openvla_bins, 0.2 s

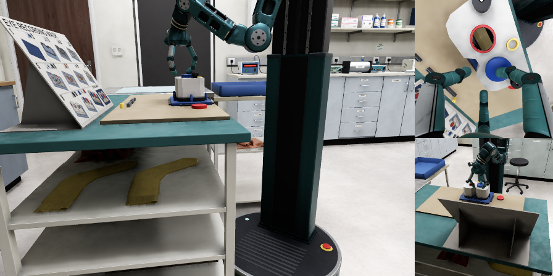R -106 -251 1039, 1 97 26, 62 20 -76, 54, tips 0 -36 152, 30 17 150, -31 18 152. Base. Camera 1014, -1 -97 -26

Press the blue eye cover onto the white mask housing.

128 129 129 128 128 128 96 128 128 128 128 128 128 128 128 128 128 128 128
